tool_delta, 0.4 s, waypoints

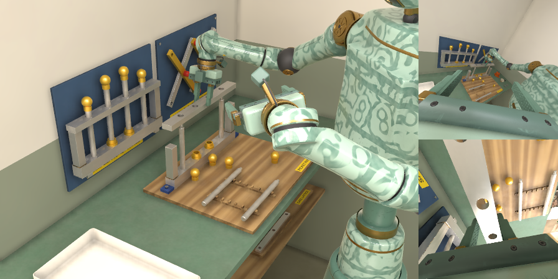R -26 789 1680, -11 98 -18, 85 0 -53, 40. L 97 437 933, -20 19 96, 95 -20 24, 110. Base. Camera 1057, 0 49 87, 100 0 0

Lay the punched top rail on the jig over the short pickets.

R503503514499501500462 L500500500 B500500500
